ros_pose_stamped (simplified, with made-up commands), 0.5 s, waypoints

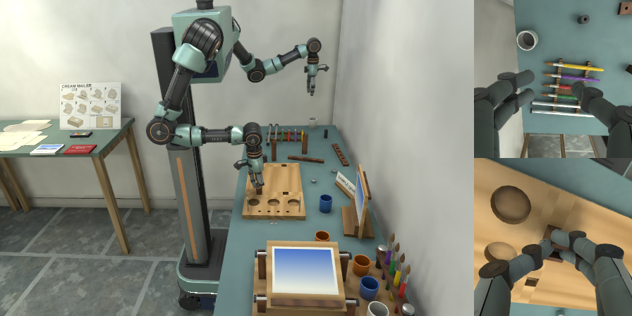R 239 -238 66, 5 13 -99, -40 91 10, 1, tips 0 -8 144, 12 6 145, -12 15 148. L 505 398 243, 0 0 -100, 0 -100 0, 40, tips 0 29 146, 12 -28 147, -12 -28 147. Base. Camera 302 -1288 767, -12 87 -48, 99 10 -6
right_pose: {position: {x: 0.2389, y: -0.2376, z: 0.0662}, orientation: {x: -0.204, y: 0.976, z: 0.060, w: 0.037}}
right_gripper: {position: 0.0009}
right_thumb: {thumb_x: 0.0000, thumb_y: -0.0078, thumb_z: 0.1438}
right_index: {index_x: 0.0115, index_y: 0.0059, index_z: 0.1450}
right_middle: {middle_x: -0.0115, middle_y: 0.0146, middle_z: 0.1477}
left_pose: {position: {x: 0.5049, y: 0.3975, z: 0.2426}, orientation: {x: 1.000, y: 0.000, z: 0.000, w: 0.001}}
left_gripper: {position: 0.0396}
left_thumb: {thumb_x: 0.0000, thumb_y: 0.0288, thumb_z: 0.1457}
left_index: {index_x: 0.0115, index_y: -0.0279, index_z: 0.1466}
left_middle: {middle_x: -0.0115, middle_y: -0.0279, middle_z: 0.1466}
base: {forward: 0.0000, left: 0.0000, turn_left: 0.000}

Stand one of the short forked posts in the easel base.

right_pose: {position: {x: 0.2391, y: -0.2396, z: 0.0722}, orientation: {x: -0.203, y: 0.977, z: 0.052, w: 0.031}}
right_gripper: {position: 0.0173}
right_thumb: {thumb_x: 0.0000, thumb_y: -0.0188, thumb_z: 0.1446}
right_index: {index_x: 0.0115, index_y: 0.0177, index_z: 0.1458}
right_middle: {middle_x: -0.0115, middle_y: 0.0238, middle_z: 0.1472}
left_pose: {position: {x: 0.5045, y: 0.3967, z: 0.2430}, orientation: {x: 1.000, y: 0.000, z: 0.000, w: 0.001}}
left_gripper: {position: 0.0399}
left_thumb: {thumb_x: 0.0000, thumb_y: 0.0296, thumb_z: 0.1461}
left_index: {index_x: 0.0115, index_y: -0.0282, index_z: 0.1470}
left_middle: {middle_x: -0.0115, middle_y: -0.0282, middle_z: 0.1470}
base: {forward: 0.0002, left: 0.0000, turn_left: 0.000}
